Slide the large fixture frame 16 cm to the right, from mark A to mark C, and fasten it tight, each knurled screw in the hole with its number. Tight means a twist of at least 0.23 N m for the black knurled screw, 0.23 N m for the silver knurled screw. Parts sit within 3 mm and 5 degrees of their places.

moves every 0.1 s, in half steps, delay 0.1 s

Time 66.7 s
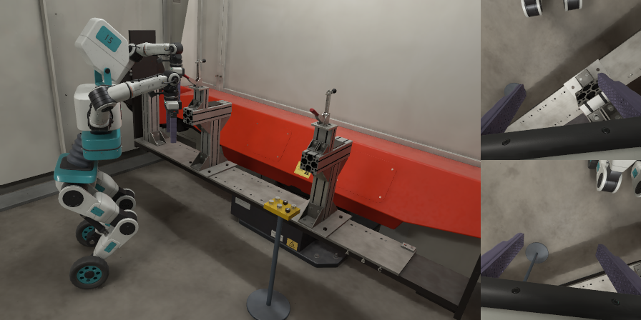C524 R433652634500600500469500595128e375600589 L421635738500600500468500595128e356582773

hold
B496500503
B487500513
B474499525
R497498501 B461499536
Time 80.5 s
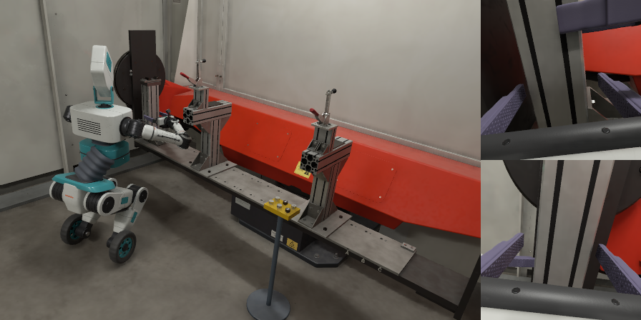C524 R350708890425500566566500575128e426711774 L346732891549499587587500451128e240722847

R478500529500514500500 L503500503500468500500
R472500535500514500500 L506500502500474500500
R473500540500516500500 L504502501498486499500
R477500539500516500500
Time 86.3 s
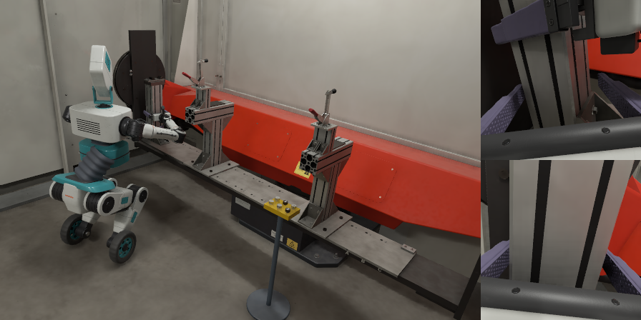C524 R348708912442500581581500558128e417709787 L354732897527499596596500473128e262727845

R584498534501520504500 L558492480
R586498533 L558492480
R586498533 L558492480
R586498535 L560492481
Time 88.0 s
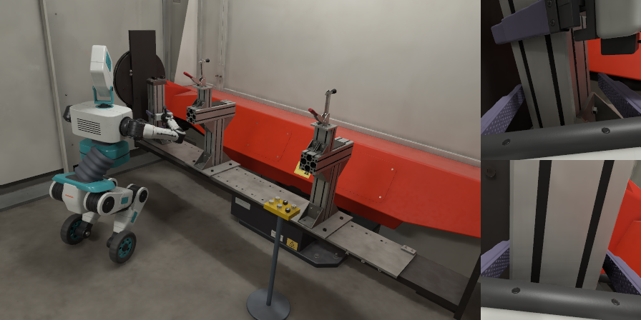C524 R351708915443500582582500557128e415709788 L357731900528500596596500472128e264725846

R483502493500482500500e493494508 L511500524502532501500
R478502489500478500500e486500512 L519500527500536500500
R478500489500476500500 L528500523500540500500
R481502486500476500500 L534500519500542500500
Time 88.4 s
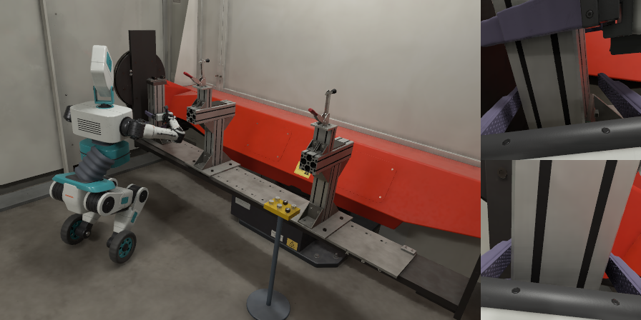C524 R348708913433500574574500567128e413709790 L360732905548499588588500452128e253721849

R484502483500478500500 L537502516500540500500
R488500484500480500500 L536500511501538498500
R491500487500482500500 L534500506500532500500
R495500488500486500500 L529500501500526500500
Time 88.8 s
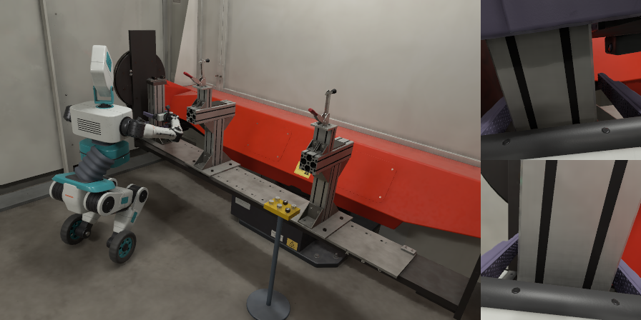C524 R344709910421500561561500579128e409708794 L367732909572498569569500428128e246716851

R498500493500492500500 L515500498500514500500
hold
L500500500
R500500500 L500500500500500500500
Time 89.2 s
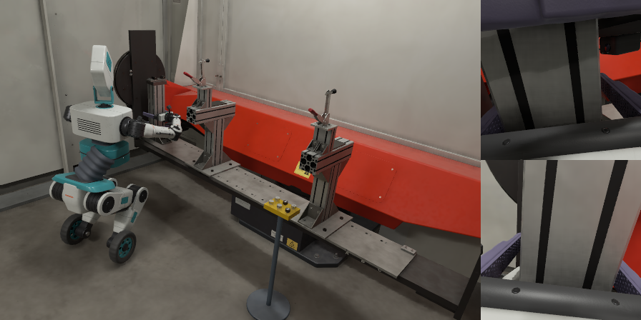C524 R343709908417500556556500583128e407707796 L371732909580498560560500420128e246715852

hold
L499500502
L502500501
R492496491502498501500 L507498490500502500500
R484494485502494501500 L515494479502504501500
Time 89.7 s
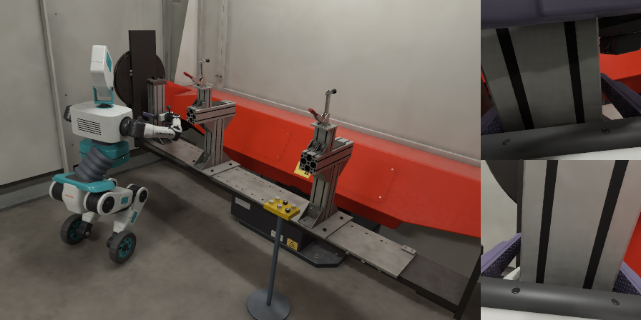C524 R343709908417500556556500583128e408707796 L371732909580498560560500420128e246715852

R479492481502492501500 L520494470502506501500
R470490476504490499500 L526490462
R465488472 L531490455502510501500
R459486469504488499500 L532488449
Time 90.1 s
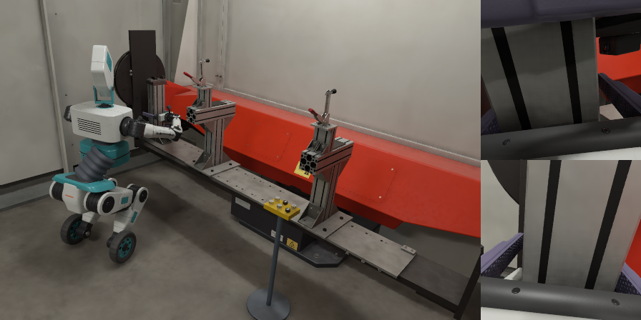C524 R343708907417500555555500583128e408708795 L371732909579498561561500421128e246715852

R456484465504486499500 L534488446504512499500
R453484462 L535488442
R451484462 L534488439
R450484457504484499500 L532488437
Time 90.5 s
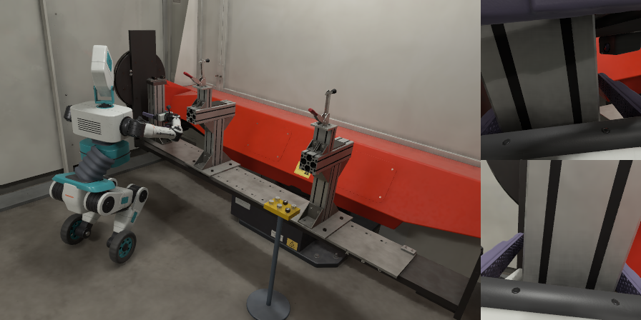C524 R343708907417500556556500583128e409708795 L371732909579498561561500421128e246716852

R449484455 L531488434
R448484452 L528488431
R446484450 L528488431
R445484447 L528488431
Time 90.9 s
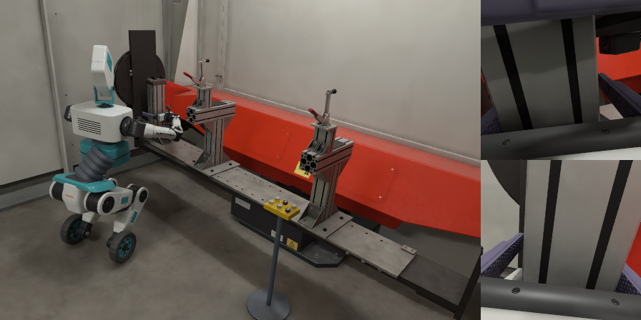C524 R342708907417500556556500583128e409708794 L370732908580498560560500420128e245715852

R446486445506482500500 L526488429
R500490494502500501500 L501490496502500501500
hold
hold
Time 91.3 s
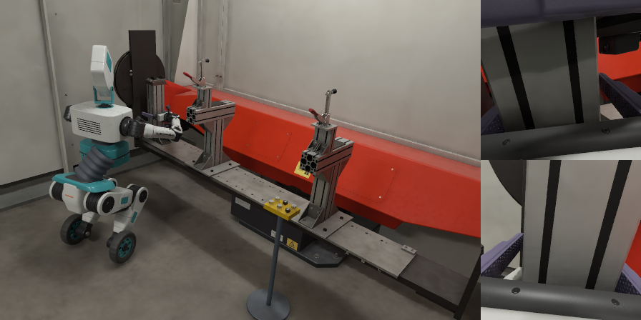C524 R342707906417500556556500583128e409708794 L370731907580498560560500420128e244716851

L504498495
hold
R496500499 L501498496
hold
R498502499 L503498497
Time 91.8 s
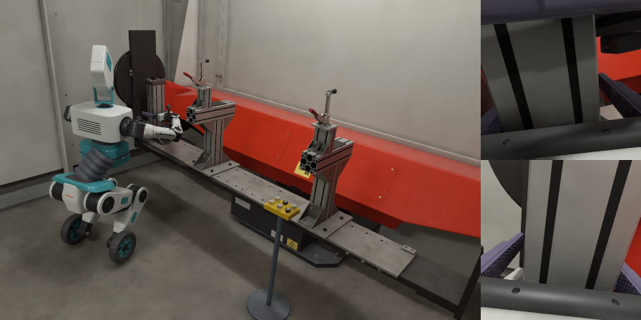C524 R342707906417500556556500583128e409708794 L370731907580498560560500420128e244715851

R499506504500502500500 L504504499
R498510508498504499500 L503508503
hold
hold
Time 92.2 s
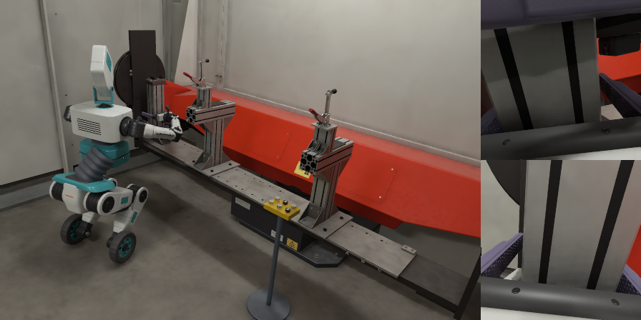C524 R342709907418500557557500582128e409709794 L370732908580498560560501420128e245716851

hold
hold
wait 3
L497498501
hold
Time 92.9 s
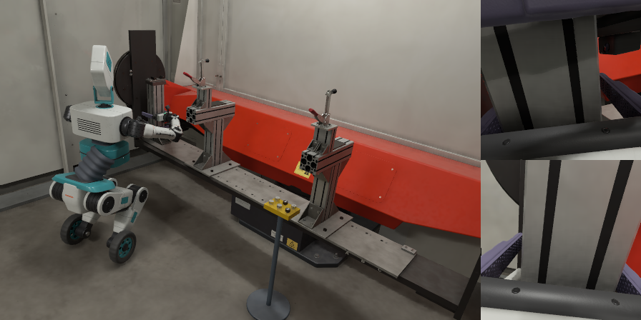C524 R342708907418500557557500582128e409709794 L370732908580498560560501420128e245716851

L500500500
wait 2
R495500496 L504500493498502499500
R487496488503498499500 L512498483
R484494485504496499500 L518496474500504500500
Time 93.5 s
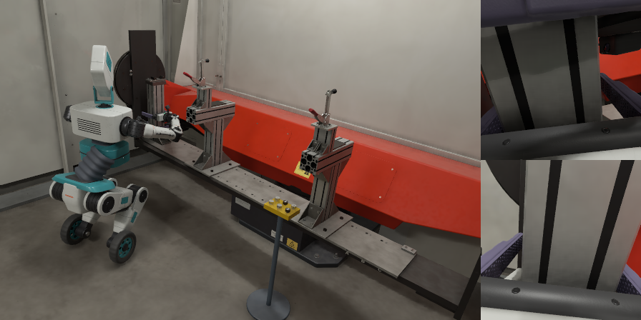C524 R341708907418500557557500582128e409709794 L370732908580498560560500420128e245716851

R475490478504492501500 L524494463
R468488473504490499500 L528492456502508501500
R463486470504488499500 L531492449502512501500
R458486468 L534490446
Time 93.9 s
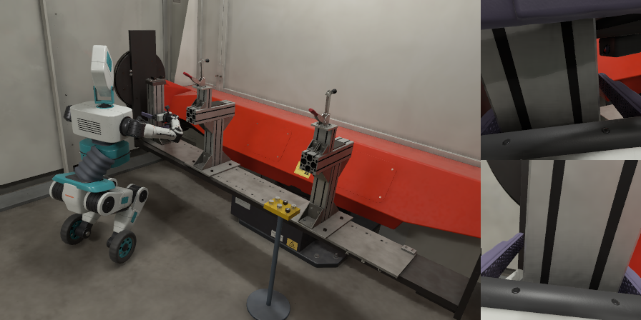C524 R341708907418500558558500582128e410709793 L370732908579498561561500421128e245716851

R456486465504486499500 L535490442
R455486463 L534490439
R454486460 L532490437
R450486457 L531490434
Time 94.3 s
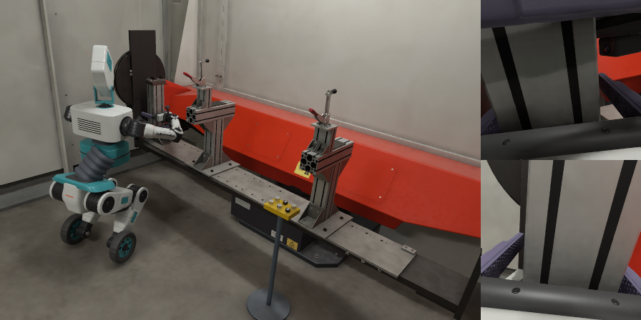C524 R341708907418500557557500582128e410709793 L370731908580498561561500420128e245716851

R449486455 L528490431
R448486450 L526490429
R447486448 L526490429
R447486448 L526490429
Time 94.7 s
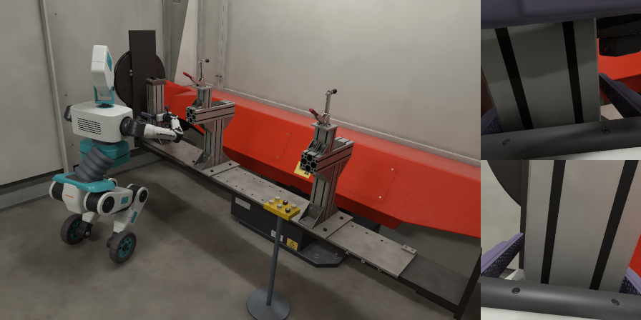C524 R341708906418500558558500582128e411709793 L369731907580498560560500420128e243716851

R447486448504484499500 L526490429502512501500
R445486447 L524490428
R446486445 L526490429
R446486445506484500500 L526490429
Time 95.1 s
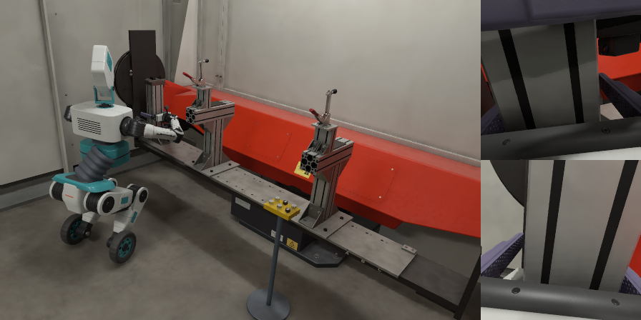C524 R340708905418500557557500582128e411709792 L368731905581498559559500419128e242715851

R444486443 L526490429
R444486443 L526490429
R500490494502500501500 L499490496502500501500
hold
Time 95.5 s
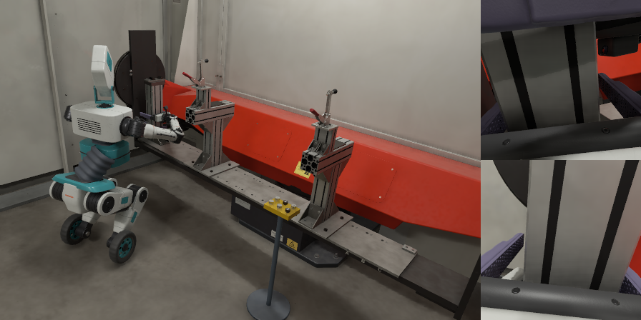C524 R339708904418500557557500582128e412710791 L367731904580498560560500420128e240715851

hold
hold
R497502497 L502500494
hold
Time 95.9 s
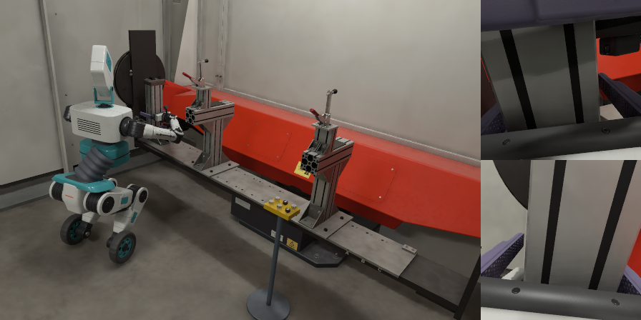C524 R340707903418499557557500582128e411710791 L367730904580498560560500420128e241715850

hold
R499500497 L503500497
R500504500498498499500 L504504499
R501510503 L507510504500502500500
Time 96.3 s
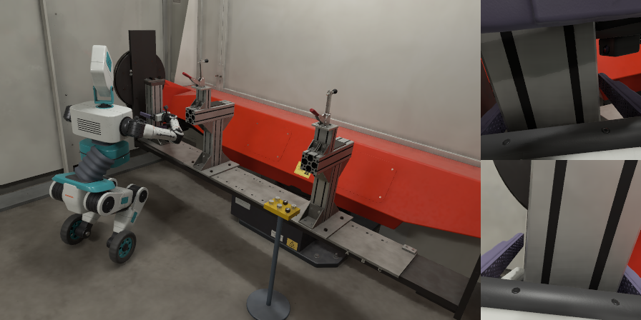C524 R340707903418499557557499582128e411710791 L367730904580498560560501420128e240715851

R501510503 L507512504
L503508503
R502500501501500498500
hold
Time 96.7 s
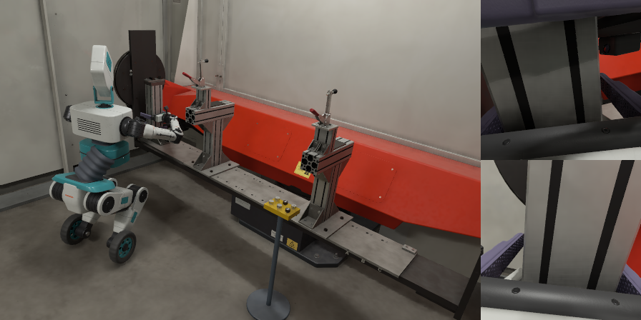C524 R340709904418500557557500582128e411710792 L368732905581498559559501419128e242717850

hold
R492496493500498500500 L505496491500502500500
R483492486499496502500 L510492480
R478490483502494501500 L516490469501504498500
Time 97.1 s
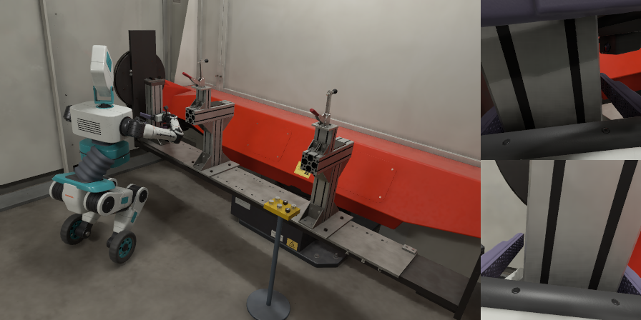C524 R339709903418500557557500582128e411710792 L368732905581498559559500419128e242717850

R471488478502490501500 L523488461503508499500
R466486475 L527486454
R461484471504488499500 L531484447504510501500
R458484468 L532484443
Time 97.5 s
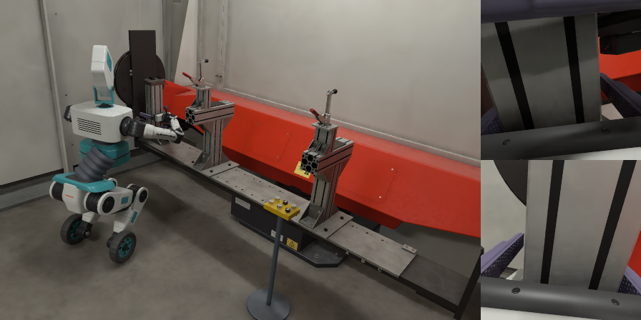C524 R339708903418500557557500582128e412710791 L368732905580498560560500420128e241717850

R456482465 L531482441
R453482462 L530482438
R452482460506484500500 L528482436
R450482457 L527482433
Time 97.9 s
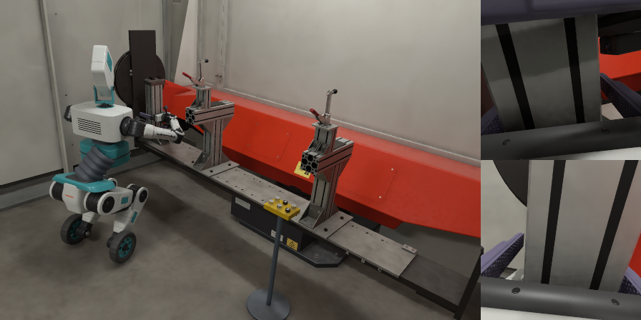C524 R339708903418500557557500582128e412710791 L368732905581498559559500419128e241716851

R449482455 L525484432
R450482453 L528484431
R448482452 L526484431
R446482450 L526484431
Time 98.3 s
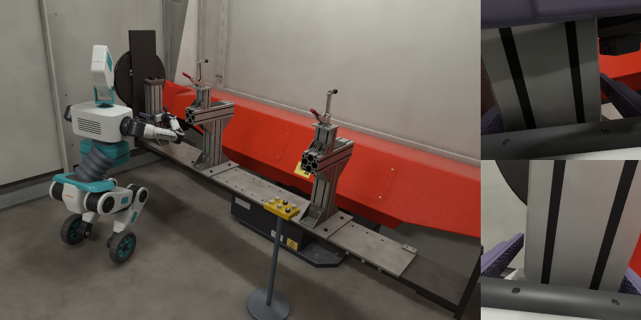C524 R339708903418500557557500582128e412710790 L367732903581498559559500419128e240716850

R447482448504482499500 L526484431
R447482448 L524486428504510499500
R447482448 L524486428504512499500
R445482447 L526486429
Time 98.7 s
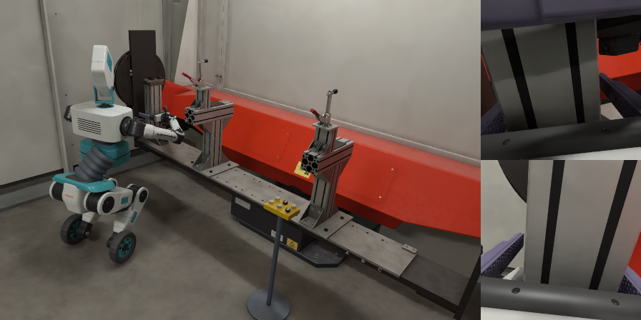C524 R338708901417500556556500583128e413710790 L365731902581498559559500419128e239716850

R445482447 L526486429
R445482447 L526488431
R447484448 L528488431
R447484448 L530488432
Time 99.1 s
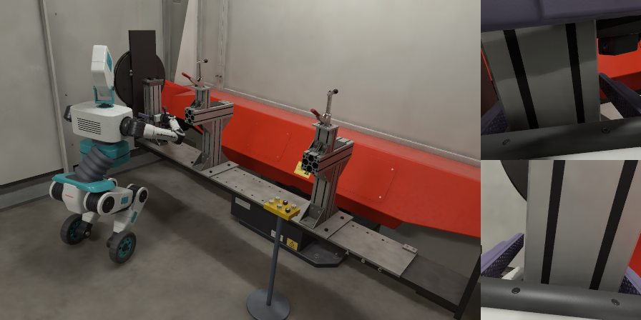C524 R337708900417501556556501583128e414710789 L364731901581498559559500419128e237716850

R447484448 L529488434
R447484448 L530488432
R448484446506482500500 L528488431504514499500
R448484446 L528488431
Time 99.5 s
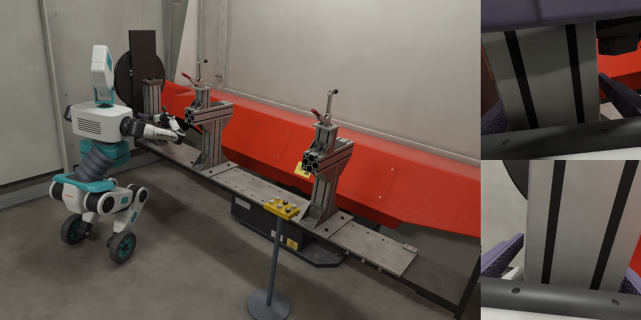C524 R336708899417500556556500583128e414711789 L363731900581498559559500419128e236716850

R447482448 L529488434504514501500
R447484448 L529488434
R448484446 L528488431
R446484445 L528488431502514501500
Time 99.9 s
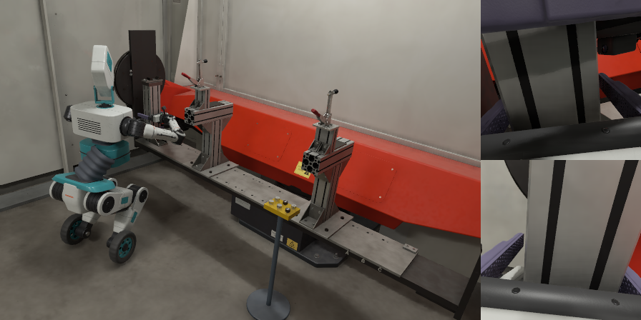C524 R336708899417500556556500583128e414711788 L363731899581498558558500419128e235716849

R446484445 L528488431
R446484445 L528488431504514499500
R446484445 L528488431
R446484444 L528488431504516501500
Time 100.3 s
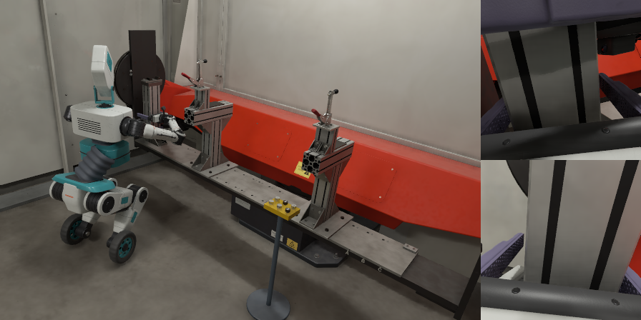C524 R335708898417500556556500583128e415711788 L362731898582497558558500418128e234716849

L528488431
R446484444 L527488433
R446484444504482499500 L528488431
R446484444 L526488431504514499500
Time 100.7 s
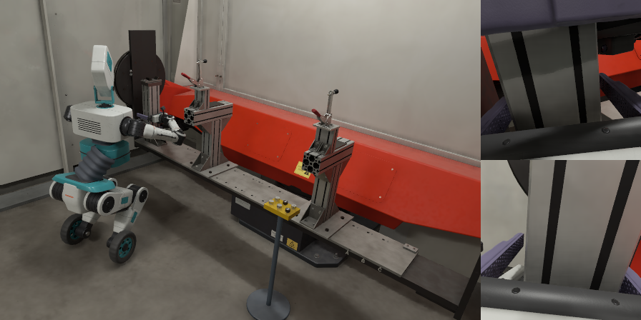C524 R335708897417500556556500583128e415711788 L361731897582498557557500418128e233716849

R445484441 L526488431504516501500
R443484440 L524488428e505496504
R498490493502500501500 L500490494503500499500
hold
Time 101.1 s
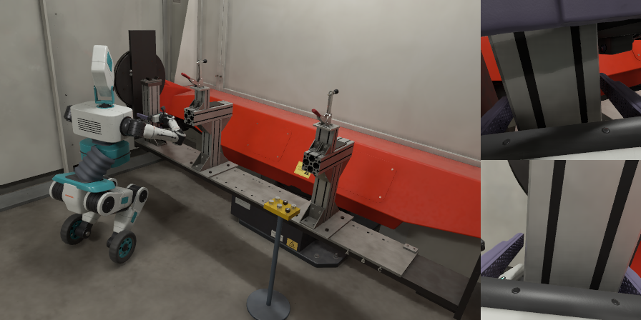C524 R335708897417500555555500583128e415711788 L361731897584498555555500416128e232715849

R499490491
hold
hold
hold
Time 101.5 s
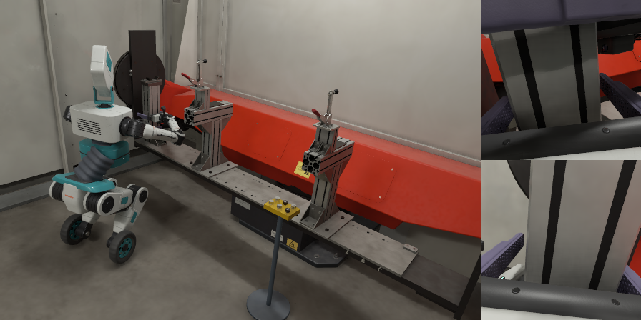C524 R336707897417500556556500583128e415711788 L361730897583497555555500417128e232715848

R494498492 L504498495
R495500494501498498500 L510502501499498502500
R494504498 L516508509499494502500
L514508509
R496504499500498500500
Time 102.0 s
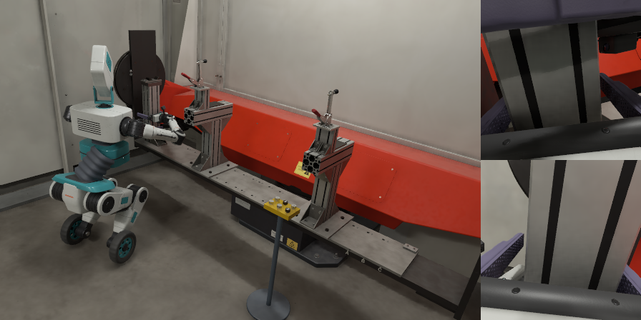C524 R336708897417500556556500583128e415711788 L362731898582498558558500418128e234716849

hold
R496502499500498500500
hold
hold
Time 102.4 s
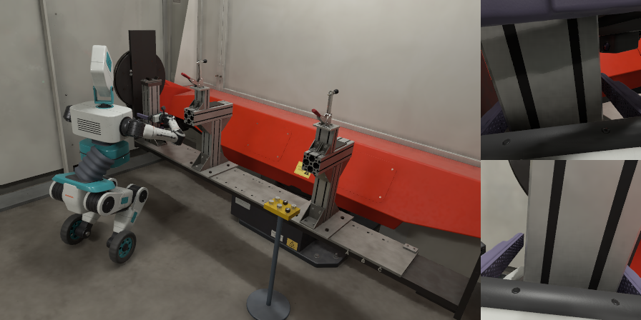C524 R335708897417500555555499583128e414712788 L363731898582498558558501418128e235716849

R492498491502496501500 L507498490500502500500
R485496487502494501500 L514494481502504501500
R477492480502492501500 L520492470502506501500
R470490474503490499500 L524488462502508501500
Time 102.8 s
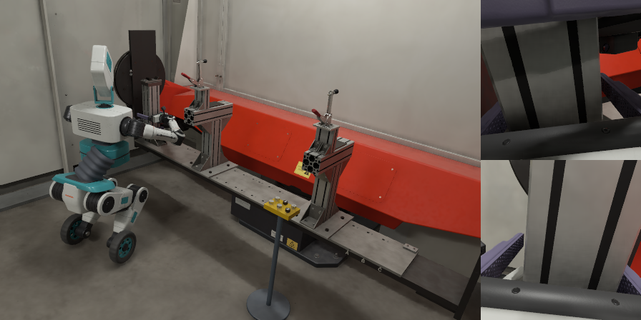C524 R335708897416500555555499584128e414712788 L363732898581498558558501419128e235716849

R465488470504488499500 L529486454504510501500
R460486467 L531484449506512500500
R457484464504486499500 L532484443506514500500
R456484461 L531482441504516501500
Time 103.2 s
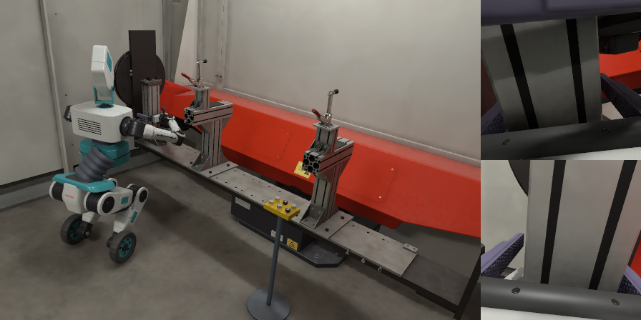C524 R335708897417499555555500583128e414712788 L363731898581498559559501419128e235716849

R454484459 L530482438
R454484459507484498500 L530482438
R453484456 L528482436
R452484454 L526484435506514500500
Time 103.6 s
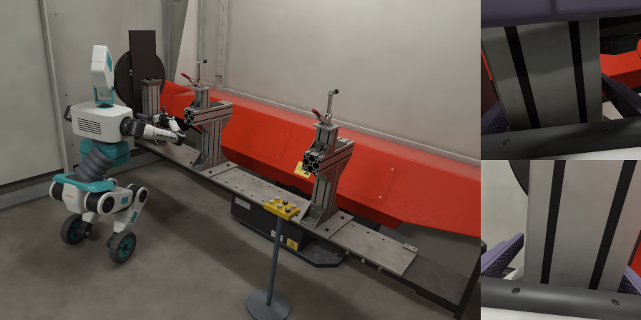C524 R335708897416499555555500584128e415712788 L363731898582498557557500418128e235716849

L527484433
R450484451 L525484432
R449484449 L526484431506510502500
R449484449 L526484431506512502500
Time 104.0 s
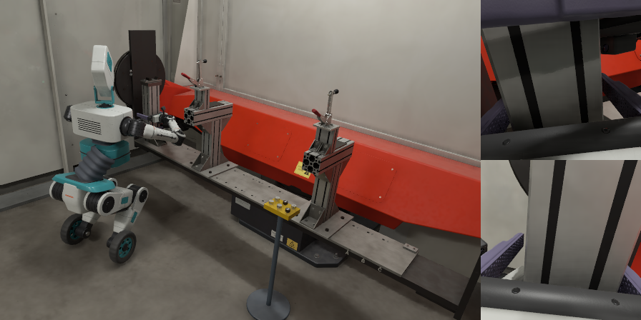C524 R335708897417499555555500583128e415712788 L362731897583498556556500417128e233716849

R449484449 L525484432
R451484449 L527484433
R451484449 L527484433
R451484449 L527484433506514500500
